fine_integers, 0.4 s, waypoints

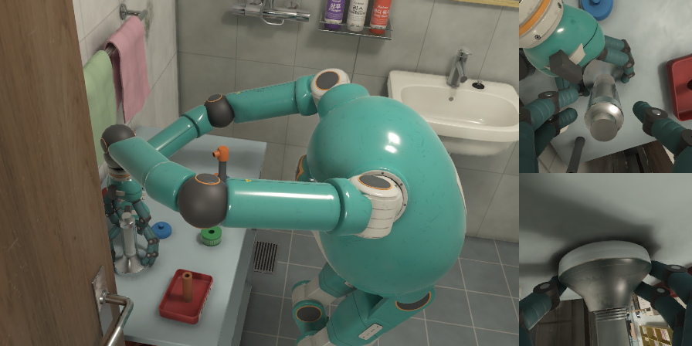R 586 66 781, -2 71 -70, -99 6 8, 73, tips 0 -47 145, 12 48 146, -12 36 146. L 581 63 903, 0 -1 -100, -81 58 -1, 57, tips 0 37 146, 12 -36 147, -12 -37 147. Base. Camera 361 991 1766, -7 -79 -60, -100 4 6
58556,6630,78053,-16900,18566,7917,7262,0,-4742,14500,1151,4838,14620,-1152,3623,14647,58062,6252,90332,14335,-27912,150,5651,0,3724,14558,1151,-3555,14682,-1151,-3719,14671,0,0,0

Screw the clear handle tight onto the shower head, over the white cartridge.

58542,6620,78019,-16989,18569,7813,7967,0,-5196,14504,1151,5237,14628,-1152,4072,14648,58035,6252,92126,14327,-27910,144,5850,0,3782,14522,1152,-3697,14692,-1152,-3779,14685,-13,19,0
